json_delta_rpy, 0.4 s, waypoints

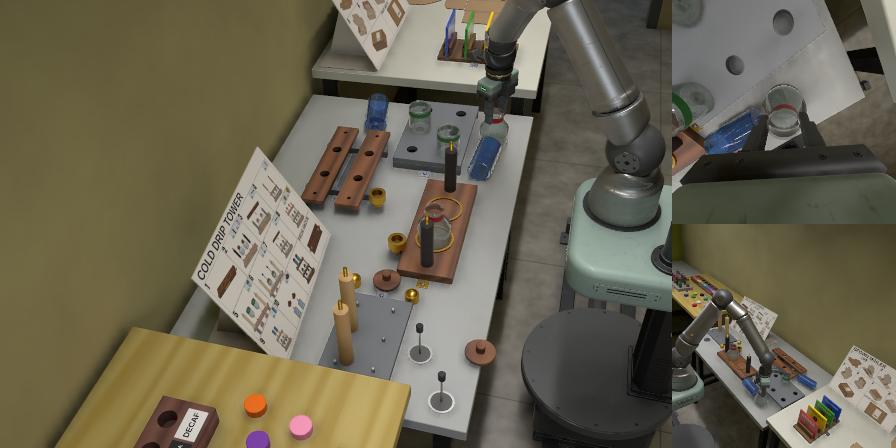R 365 -301 91, 0 0 -100, -50 -86 0, 43. Camera 178 1348 1217, 28 -69 -67, -95 -30 -8

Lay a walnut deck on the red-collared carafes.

{"arm": {"position": {"x": 0.3, "y": 1.2, "z": 43.0}, "rotation": {"roll": 0.0, "pitch": -0.1, "yaw": 0.0}, "grip": 0.30}}
